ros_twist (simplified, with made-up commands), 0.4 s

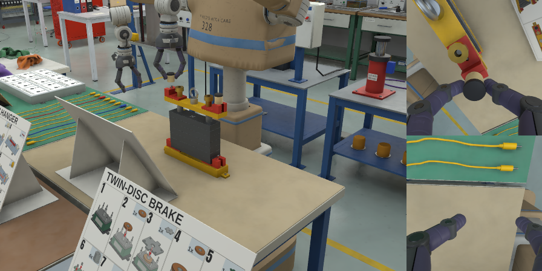R 303 -348 946, 0 0 -100, -100 0 0, 64, tips 0 -19 146, 0 62 147. L 389 43 1099, 0 0 -100, 87 -49 0, 19, tips 0 19 145, 0 -18 146. Base. Camera 1327 1154 1510, -64 -65 -40, -71 70 -1

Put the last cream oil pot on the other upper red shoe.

right_twist: {linear: {x: 0.000, y: 0.000, z: 0.000}, angular: {x: 0.00, y: 0.00, z: 0.00}}
right_gripper: {position: 0.064}
right_thumb: {thumb_x: 0.000, thumb_y: 0.000, thumb_z: 0.000}
right_index: {index_x: 0.000, index_y: 0.000, index_z: 0.000}
left_twist: {linear: {x: -0.002, y: 0.002, z: -0.033}, angular: {x: 0.00, y: 0.00, z: 0.00}}
left_gripper: {position: 0.005}
left_thumb: {thumb_x: 0.000, thumb_y: 0.000, thumb_z: 0.000}
left_index: {index_x: 0.000, index_y: 0.000, index_z: 0.000}
cmd_vel: {linear: {x: 0.000, y: 0.000}, angular: {z: 0.000}}
